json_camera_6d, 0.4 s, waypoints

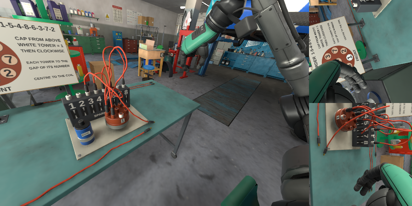R 145 -136 397, 30 45 84, -95 3 32, 24, tips 15 27 125, 24 66 125, 7 66 125, -10 41 66, -21 39 59. L -511 0 62, -83 48 28, -14 30 -94, 24, tips 15 -27 124, 24 -66 125, 7 -66 125, -10 -40 66, -21 -39 60. Base. Head -30 22. Camera 1234, 11 -83 -54
{"right": {"position": [0.145, -0.136, 0.397], "rotation": [-0.120, 0.895, -0.430, -0.947, 0.028, 0.321], "gripper": 0.024, "thumb": [0.015, 0.027, 0.125], "index": [0.024, 0.066, 0.125], "middle": [0.007, 0.066, 0.125], "ring": [-0.010, 0.041, 0.066], "little": [-0.021, 0.039, 0.059]}, "left": {"position": [-0.511, 0.000, 0.062], "rotation": [0.536, 0.824, 0.181, -0.140, 0.299, -0.944], "gripper": 0.024, "thumb": [0.015, -0.027, 0.124], "index": [0.024, -0.066, 0.125], "middle": [0.007, -0.066, 0.125], "ring": [-0.010, -0.040, 0.066], "little": [-0.021, -0.039, 0.060]}, "base": [0.000, 0.000, 0.000], "head": [-0.521, 0.384]}

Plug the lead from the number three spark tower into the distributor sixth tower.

{"right": {"position": [0.146, -0.136, 0.397], "rotation": [-0.120, 0.894, -0.431, -0.947, 0.027, 0.320], "gripper": 0.024, "thumb": [0.015, 0.027, 0.125], "index": [0.024, 0.065, 0.125], "middle": [0.007, 0.066, 0.125], "ring": [-0.010, 0.041, 0.065], "little": [-0.021, 0.039, 0.059]}, "left": {"position": [-0.510, -0.001, 0.062], "rotation": [0.536, 0.825, 0.181, -0.139, 0.298, -0.944], "gripper": 0.024, "thumb": [0.015, -0.027, 0.124], "index": [0.024, -0.065, 0.125], "middle": [0.007, -0.066, 0.125], "ring": [-0.010, -0.040, 0.066], "little": [-0.021, -0.039, 0.060]}, "base": [0.005, -0.081, 0.059], "head": [-0.518, 0.384]}
